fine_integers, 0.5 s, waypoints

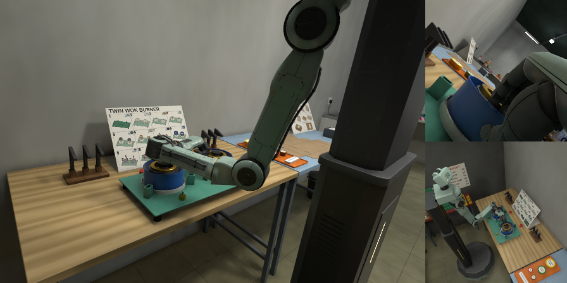R 506 -56 109, 1 -66 -75, 14 -75 65, 22, tips 19 31 148, 27 74 150, 5 69 148, -13 49 80. Base. Camera -247 589 503, 70 -65 -30, -66 -75 10
50575,-5582,10927,24187,1784,-591,2156,1935,3120,14787,2721,7441,15010,488,6932,14751,-1336,4892,7952,0,0,0

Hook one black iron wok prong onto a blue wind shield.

50592,-5561,14692,24186,1781,-591,2510,1836,2672,14782,2723,7430,15011,493,6949,14805,-1334,4908,7965,0,0,1
